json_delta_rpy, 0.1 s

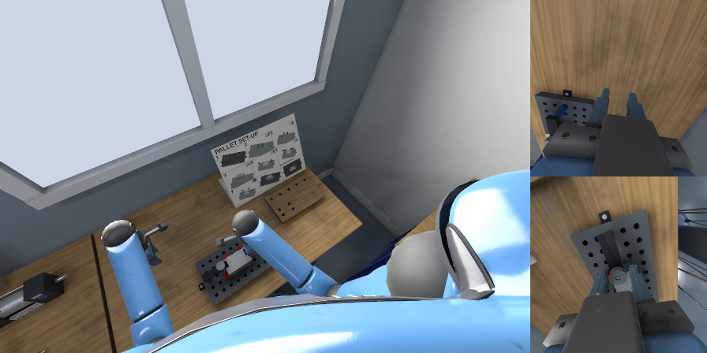R 344 -31 107, 0 0 -100, -98 -19 0, 39. L 397 302 121, -1 0 -100, 95 30 -1, 34. Base. Camera 99 -20 901, 55 -16 -82, -27 -96 0

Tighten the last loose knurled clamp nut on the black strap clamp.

{"right": {"position": {"x": 0.5, "y": 1.0, "z": -0.4}}}
